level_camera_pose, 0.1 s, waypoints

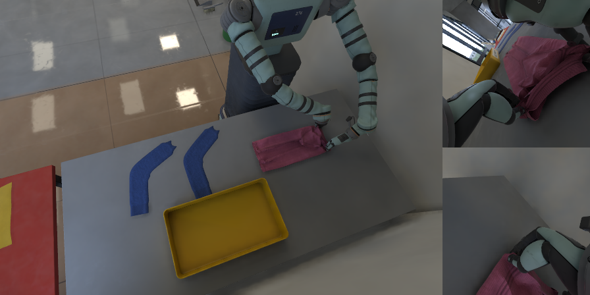R 573 978 552, -10 99 -3, 96 10 28, 0, tips 13 36 102, 15 49 105, 4 48 105. L 612 969 416, -1 99 -15, 92 7 38, 0, tips 15 -37 102, 17 -50 105, 4 -47 105. Base. Camera 998, 4 92 39, 100 -4 0
R643744388490599497596510528000t500500500i500500500m500500500 L653742354499599485592507538000t500500500i500500500m500500500 B500500500

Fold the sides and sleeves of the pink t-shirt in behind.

R643739388491600497596510528000t503523487i502481492m501491496 L652738354499599485592507538000t502478488i500520491m500509496
